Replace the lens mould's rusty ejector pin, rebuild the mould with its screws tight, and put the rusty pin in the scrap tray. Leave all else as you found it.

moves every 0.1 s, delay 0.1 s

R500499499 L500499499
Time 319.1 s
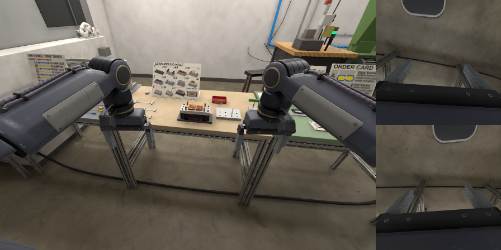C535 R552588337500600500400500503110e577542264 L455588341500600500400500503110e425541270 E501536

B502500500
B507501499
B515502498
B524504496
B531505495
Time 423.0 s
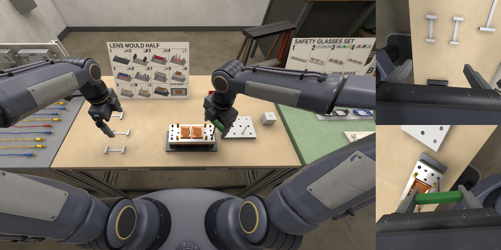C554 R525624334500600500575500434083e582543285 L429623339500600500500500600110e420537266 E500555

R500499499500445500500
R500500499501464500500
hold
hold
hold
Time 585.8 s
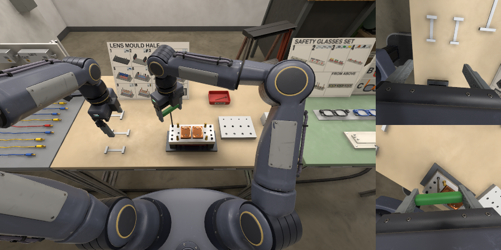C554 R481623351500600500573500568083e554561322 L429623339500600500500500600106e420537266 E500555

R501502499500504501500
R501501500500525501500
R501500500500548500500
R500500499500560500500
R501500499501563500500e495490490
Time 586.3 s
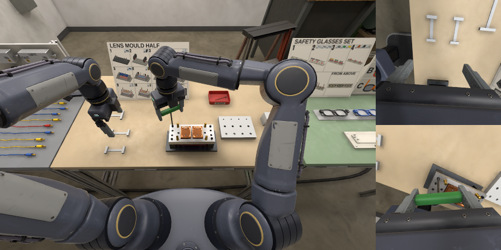C554 R481624351500600500596500529083e553558319 L429623339500600500500500600106e419537266 E500555

R501500499501563500500
R501500499500562500500
R501500499500562500500
R501500499500563500500
R501500499500564500500
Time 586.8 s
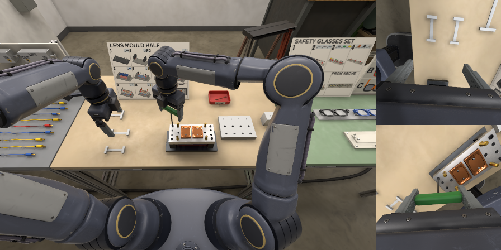C554 R482624351500600500576500435083e550554314 L429623339500600500500500600106e419537266 E500555

R501500499500564500500
R501500499500564500500
R501500499500562500500
R501500499500562500500
R500500498500563499500
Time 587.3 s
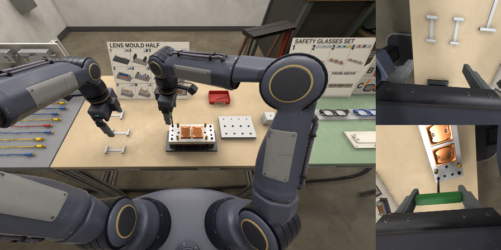C554 R482624351499600500462500407083e545548307 L429623339500600500500500600106e420537266 E500555

R500500498500563499500
R500500499500562500500
R501500499500562500500e492495493
R501500499500564500500
R500500499500563500500
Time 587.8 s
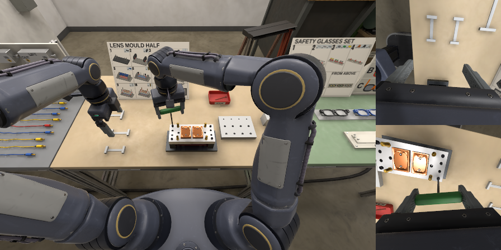C554 R482624351500600500401500483083e540545303 L429623339500600500500500600106e420537266 E500555

R500500499500563500500
R500500499500563500500
R501500499501563500500
R501500499501563500500
R501500499500562501500
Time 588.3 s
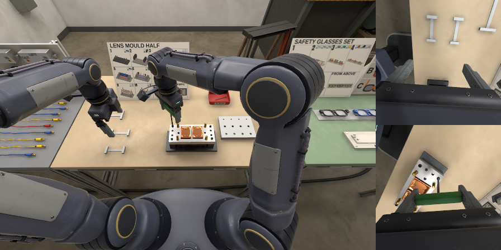C554 R481625351500600500453500588083e532543296 L429623339500600500500500600106e420537266 E500555

R501500499500562501500
R500500499500558500500
R500500499500538500500
R500500499500515500500
hold
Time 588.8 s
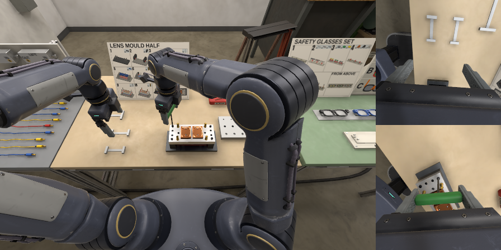C554 R482625351500600500537500593083e528542292 L429623339500600500500500600106e420537266 E500555

hold
R501497499
R501494499500496501500
R501494499500476500500
R501496499500453500500
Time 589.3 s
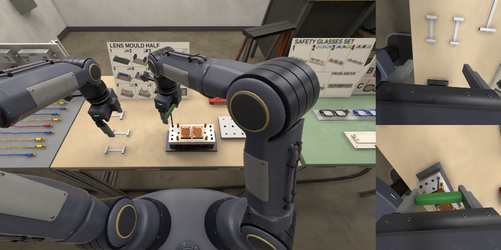C554 R481623351500600500527500596083e528542292 L429623339500600500500500600106e420537266 E500555

R501499499500442500500
R501499499500440501500
R501499498500440500500
R501499498500439500500
R501499498500438500500
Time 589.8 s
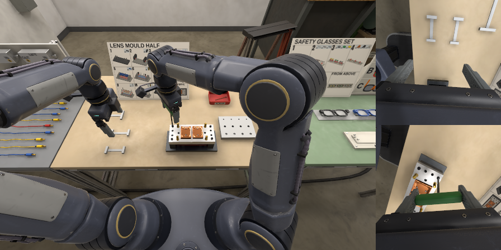C554 R481623350500600500429500570083e535543297 L429623339500600500500500600106e420537266 E500555

R502499499500439500500
R502499499500439500500
R501500499500439500500
R501500499500439500500e513508514
R501500499500440500500
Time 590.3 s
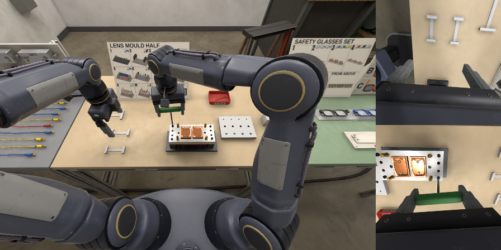C554 R482623350500600500405500469083e541545303 L429623339500600500500500600106e420537266 E500555

R501499500500438500500
R501499499500439500500
R501499499500439500500
R501499499500438500500
R500499500500439500500
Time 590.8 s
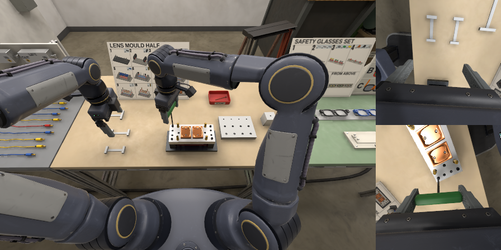C554 R482623351500600500474500403083e545548308 L429623339500600500500500600106e420537266 E500555

R501500499500438500500
R501500499500438500500
R501500499500439500500
R500499499500439500500
R500499499500438501500
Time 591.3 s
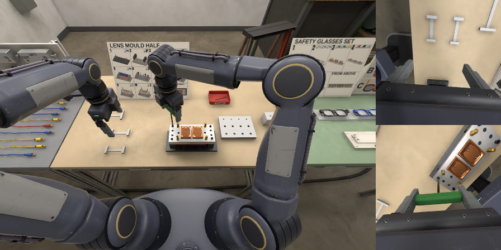C554 R482623351500600500582500443083e550554314 L429623339500600500500500600106e420537266 E500555

R501499499500440501500
R501500499501444500500e507513513
R500500499501463500500
R501501499500485500500
R501501499
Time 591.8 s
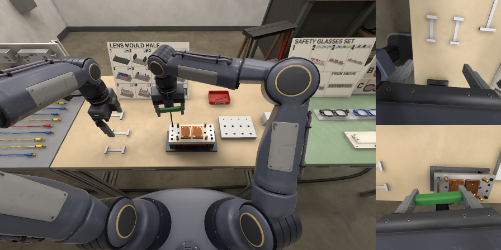C554 R482623351500600500599500514083e553558319 L429623339500600500500500600106e419537266 E500555

R500503499
R500503499500500500500
R501502499500504500500
R501501499500524500500
R501501499500546500500
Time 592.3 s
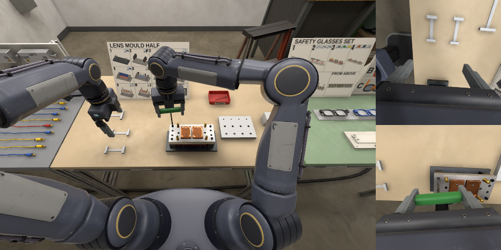C554 R482624351500600500600500510083e553558319 L429623339500600500500500600106e420537266 E500555

R501501499500558500500
R501501499501561500500
R501501499501561500500
R501501499500562500500
R501501499500562500500
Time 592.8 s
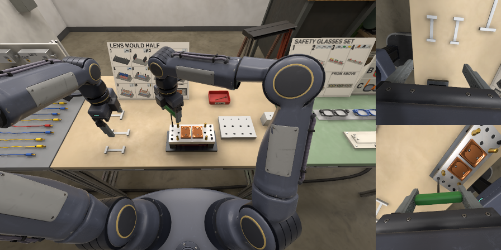C554 R482624351500600500550500414083e549552313 L429623339500600500500500600106e419537266 E500555

R501501499500563500500
R501501499500562500500
R501501499500562500500
R501501499500561500500
R501501499500562500500e491494491
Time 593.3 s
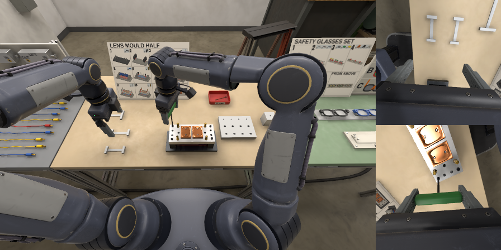C554 R482624351499600500446500416083e544547306 L429623339500600500500500600106e420537266 E500555

R501501499500562500500
R501501499500562500500
R501501499500562500500
R500501499500562499500
R500501499500562499500
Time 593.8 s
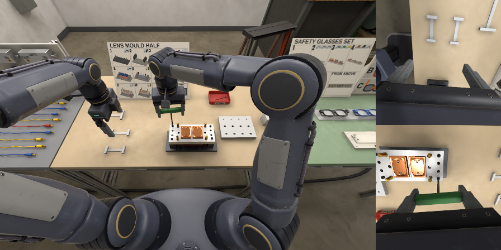C554 R482625351500600500401500510083e539544301 L429623339500600500500500600106e420537266 E500555

R501501499500562500500
R501501499501562500500
R501501499501562500500
R501501499500562500500
R501501499500561500500
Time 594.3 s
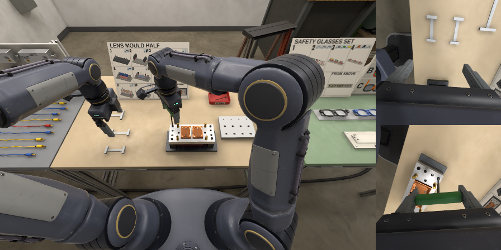C554 R482625351500600500454500589083e533543297 L429623339500600500500500600106e420537266 E500555

R500501499500562500500e488499491
R500501499501558500500
R501501499500538500500
R501501499500515500500
hold
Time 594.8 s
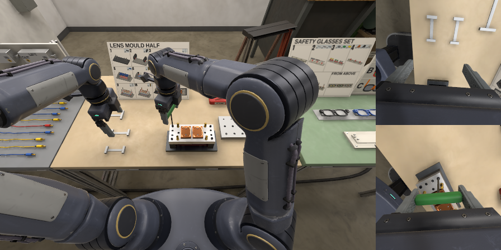C554 R482625351500600500539500592083e528542292 L429623339500600500500500600106e420537266 E500555

hold
R501497499
R501495499500497500500
R501494499500476500500
R501497499500454500500
R501499498500441501500
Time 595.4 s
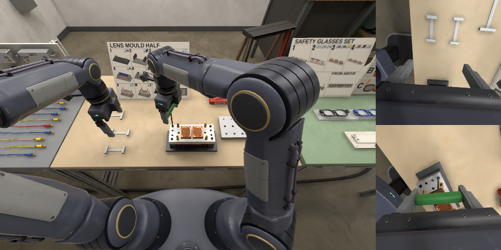C554 R482623351500600500527500596083e529542292 L429623339500600500500500600106e420537266 E500555

R501500498500439501500
R501499499500439500500
R501499499500440500500
R501499499500439500500
R501499499500439500500
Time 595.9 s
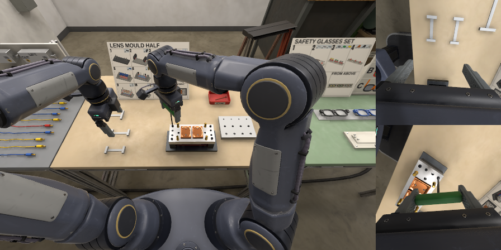C554 R481623351500600500421500562083e536543298 L429623339500600500500500600106e420537266 E500555

R501499499500439500500
R501499499500438500500
R501499499500439500500
R501500499500440500500
R501500499500440500500
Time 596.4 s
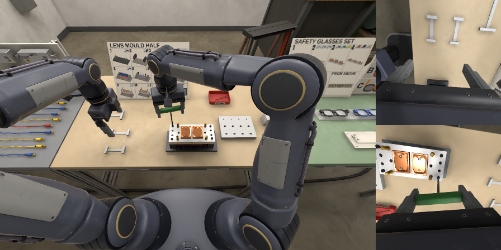C554 R482623351500600500410500457083e542546304 L429623339500600500500500600106e420537266 E500555

R501499499500439500500
R501499499500439500500
R501499499500439500500e512509514
R501500499500440500500
R501500499500439500500
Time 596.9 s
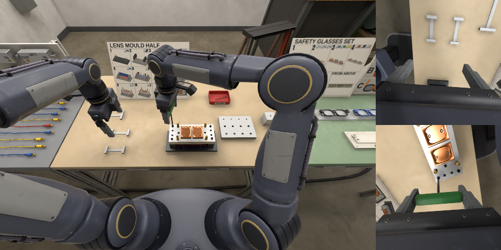C554 R482623351500600500496500400083e547550310 L429623339500600500500500600106e420537266 E500555

R501500499500439500500
R501499499500439500500
R501499499500439500500
R500499499500439501500
R500500499500440501500
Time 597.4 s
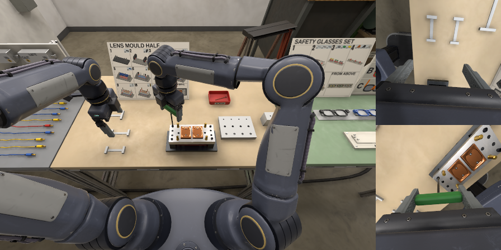C554 R482623351500600500582500442083e550554314 L429623339500600500500500600106e420537266 E500555

R501499499500443500500
R501500499501463500500
R501501499500485500500
R500502499
R500502499
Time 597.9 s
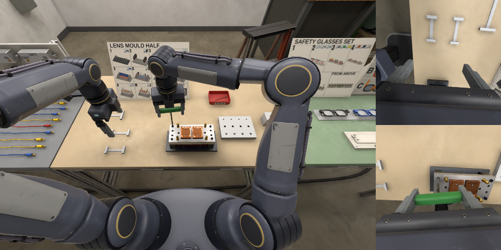C554 R482624351500600500599500516083e552558318 L429623339500600500500500600106e419537266 E500555

R501502499
R501502499501504500500
R501501499501524500500
R501501499500546500500e496494494
R501501499500559500500
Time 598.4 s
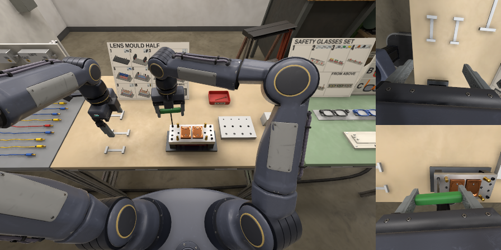C554 R482625351500600500600500493083e552556317 L429623339500600500500500600106e419537266 E500555

R501501499500561500500
R501501499500562500500
R501501499500561500500
R501501499500561500500
R501501499500560500500
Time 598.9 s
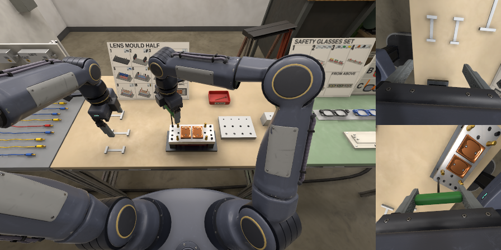C554 R482625351500600500540500408083e548551311 L429623339500600500500500600106e419537266 E500555

R501501499500562500500
R501501498500562499500
R501501498500563499500
R501501498500561500500e491495491
R501501498500562500500
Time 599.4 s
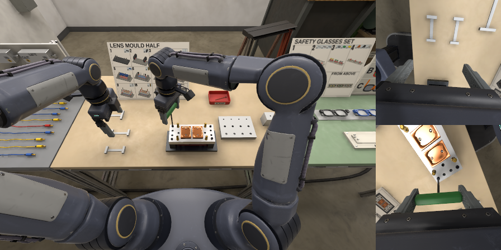C554 R482625351500600500445500416083e544547306 L429623339500600500500500600106e420537266 E500555

R501501499500562500500
R500501499500562500500
R500501499500561500500
R500501499500561500500
R501501499500561500500
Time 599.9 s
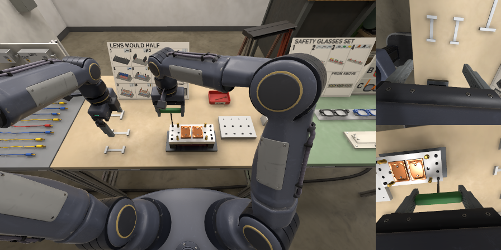C554 R482625351500600500401500511083e538544301 L429623339500600500500500600106e420537266 E500555

R501501499500562500500
R501501499500562500500
R500501499500561500500
R500501499500562500500
R500501499500561500500
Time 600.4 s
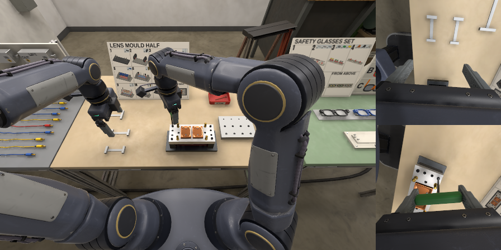C554 R482625351500600500465500594083e532542295 L429623339500600500500500600106e420537266 E500555

R501501499500558500500
R500501499500537500500
R500501499501515500500
hold
hold
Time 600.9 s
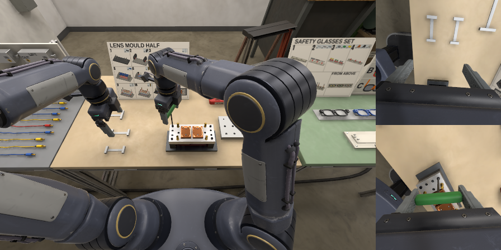C554 R481625351500600500540500592083e527542291 L429623339500600500500500600106e420537266 E500555

R501498499
R501495499500496500500
R501495499500476500500e509499506
R500497498500453500500
R501499499500441500500
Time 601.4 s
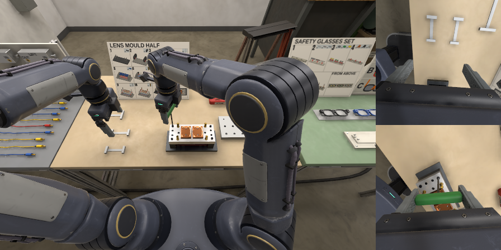C554 R482624351500600500528500596083e528542292 L429623339500600500500500600106e420537266 E500555

R501499499500439500500
R501499499500438500500
R501499498500440500500
R501499498500438500500
R502499498500439500500
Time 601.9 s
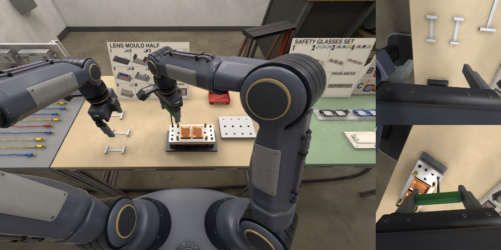C554 R481624350500600500422500562083e536543298 L429623339500600500500500600106e420537266 E500555

R502499499499438500500
R501499499499439500500
R501500499500438500500
R501500499501438500500
R501499499500438500500 L501499499
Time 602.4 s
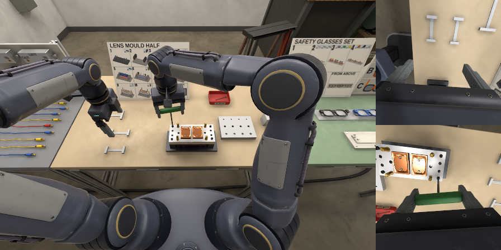C554 R482624350500600500405500469083e541545303 L429623339500600500500500600106e420537266 E500555

R501499499500438500500
R501499500500438500500
R501500500500439500500
R501500499500439500500e511511514
R501499499500439500500
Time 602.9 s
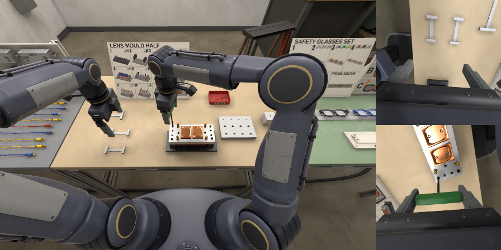C554 R482624351500600500496500400083e547550310 L429623339500600500500500600106e420537266 E500555

R501499499500439500500
R500499499500439500500
R500500499500438500500
R500499499500439501500
R501500499500438501500
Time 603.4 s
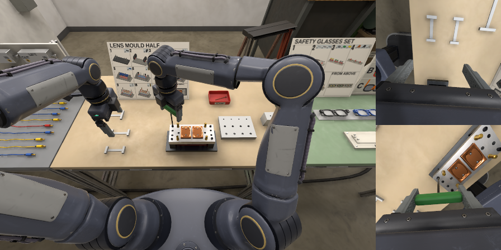C554 R482624351500600500587500451083e551555316 L429623339500600500500500600106e420537266 E500555

R501499499501443500500
R500500499501462500500
R500501499500486500500
R501502499
R501502499500500500500
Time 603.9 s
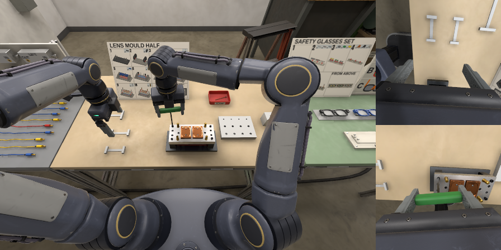C554 R481624351500600500599500515083e553558318 L429623339500600500500500600106e420537266 E500555

R501503499
R501502499500504500500
R501501499500524500500
R501501499500547500500
R501501499500559500500e495491492
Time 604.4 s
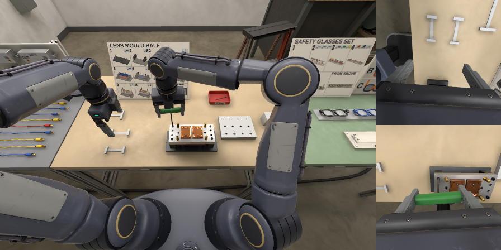C554 R482625351500600500600500494083e551556317 L429623339500600500500500600106e419537266 E500555

R501502499500562500500
R501502499500563500500
R501502499500563500500
R501502499500563500500
R501502499500562500500
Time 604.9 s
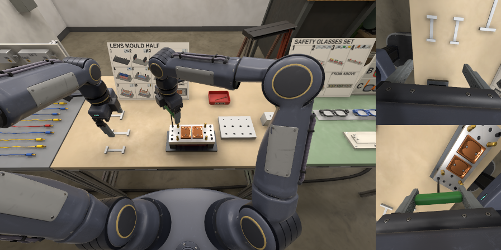C554 R482625351499600500550500414083e549552313 L429623339500600500500500600106e419537266 E500555

R501502499500561500500
R501502498500563499500
R501502498500563499500
R501502498500562500500
R501502499500563500500
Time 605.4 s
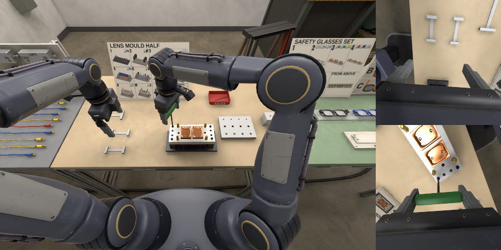C554 R482625351500600500436500423083e543546305 L429623339500600500500500600106e420537266 E500555

R501502499500561500500
R501502499500563500500e490497492
R501502499500562500500
R501502499500563500500
R501502499500562500500
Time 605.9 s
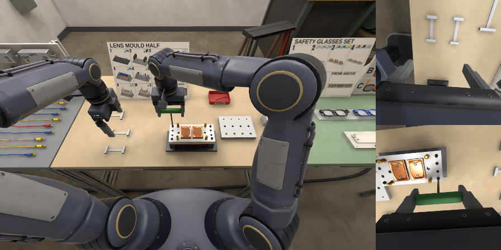C554 R482625351500600500402500521083e537544300 L429623339500600500500500600106e420537266 E500555

R501502499500562500500
R500502499500562500500
R500502499500562500500
R500502499500561500500
R501502499500562500500
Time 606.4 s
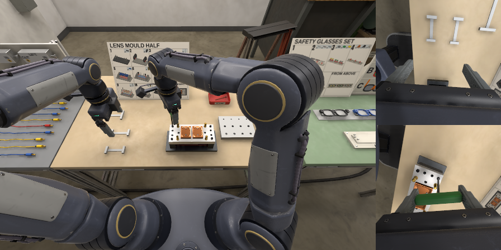C554 R481625351500600500464500593083e532543296 L429623339500600500500500600106e420537266 E500555

R501502499500557500500
R501502499500537500500
R500502499501515500500
hold
hold
